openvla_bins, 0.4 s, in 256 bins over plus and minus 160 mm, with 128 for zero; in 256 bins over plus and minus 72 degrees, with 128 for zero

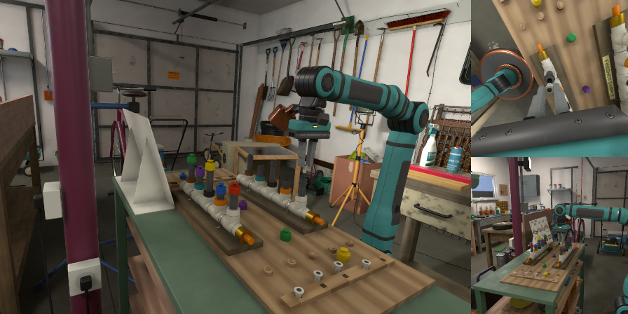R 201 16 801, -6 97 22, -94 2 -34, 17. Camera 376, 6 -97 -22

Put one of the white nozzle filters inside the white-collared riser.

127 141 131 128 128 128 32
